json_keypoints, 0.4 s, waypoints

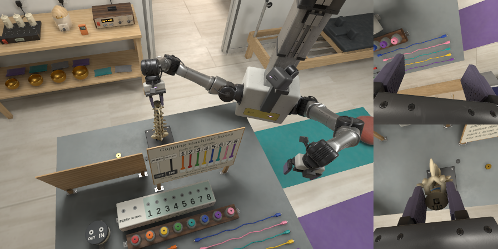R 346 -574 375, 44 25 -86, 48 -88 -1, 35. L 560 80 393, 0 0 -100, 0 100 0, 94. Base. Camera 1002 -340 1258, -54 -7 -84, -20 98 5
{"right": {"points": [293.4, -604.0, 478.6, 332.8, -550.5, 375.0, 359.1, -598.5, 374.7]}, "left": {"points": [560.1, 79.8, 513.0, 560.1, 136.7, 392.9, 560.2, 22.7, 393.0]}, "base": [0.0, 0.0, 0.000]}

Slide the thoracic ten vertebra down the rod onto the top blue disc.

{"right": {"points": [293.5, -604.1, 460.2, 335.3, -555.4, 356.4, 356.4, -594.0, 356.2]}, "left": {"points": [560.1, 79.8, 513.0, 560.1, 136.7, 393.0, 560.2, 22.7, 393.1]}, "base": [-0.1, 0.0, 0.000]}
